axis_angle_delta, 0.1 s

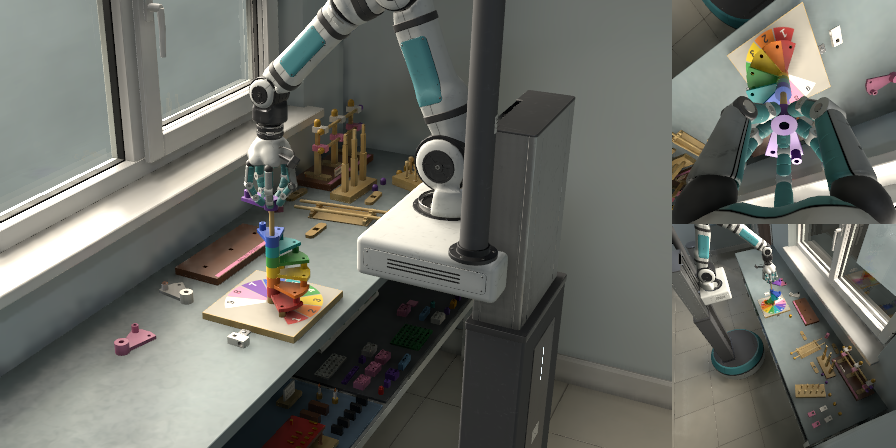R 492 -19 1012, 1 1 -100, 99 14 1, 26, tips 0 -21 147, 20 -6 147, 12 17 147, -13 17 147, -19 -6 147. Base. Camera -567 1715 1865, 42 -81 -41, -89 -46 0

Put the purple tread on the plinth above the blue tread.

position: -0.1 0.0 -2.5; gripper: 1.1; thumb: 0.0 1.1 -0.5; index: -1.2 0.6 -0.6; middle: -0.7 -1.2 -0.7; ring: 0.9 -1.2 -0.7; little: 1.2 0.2 -0.6
base: 0.0 0.0 0.0
